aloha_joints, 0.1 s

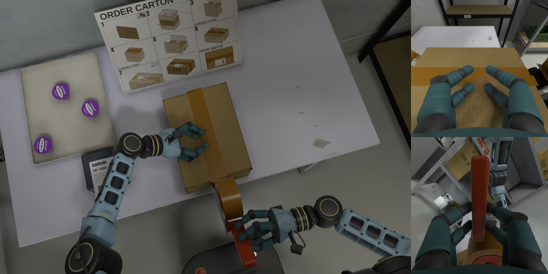R joints -30 47 -22 127 126 -46 -69, 241 -28 263, 7 100 0, 59 -4 81, 15, tips 20 -16 130, 19 15 130, -19 14 130, -19 -17 131. L joints 52 19 -71 51 125 -58 -5, 528 -15 152, -6 -87 -50, -100 7 0, 20, tips 18 18 131, 19 -18 131, -19 -18 131, -19 18 131. Torso joints 792. Base. Camera 255 59 1250, 24 -8 -97, -32 -95 0
[0.906, 0.337, -1.247, 0.891, 2.182, -1.004, -0.079, 0.18, 0.018, 0.018, 0.131, 0.019, -0.018, 0.131, -0.019, -0.018, 0.131, -0.019, 0.018, 0.131, -0.515, 0.822, -0.376, 2.216, 2.197, -0.811, -1.212, 0.13, 0.020, -0.016, 0.130, 0.019, 0.015, 0.130, -0.019, 0.014, 0.130, -0.019, -0.017, 0.131, 0.792, 0.000, 0.000, 0.000]

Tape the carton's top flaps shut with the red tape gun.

[0.901, 0.326, -1.248, 0.868, 2.181, -1.006, -0.093, 0.18, 0.018, 0.018, 0.131, 0.019, -0.018, 0.131, -0.019, -0.019, 0.131, -0.019, 0.018, 0.131, -0.472, 0.780, -0.377, 2.166, 2.173, -0.848, -1.298, 0.00, 0.019, 0.011, 0.116, 0.018, -0.025, 0.100, -0.020, -0.025, 0.101, -0.020, 0.024, 0.103, 0.791, 0.000, 0.000, 0.000]
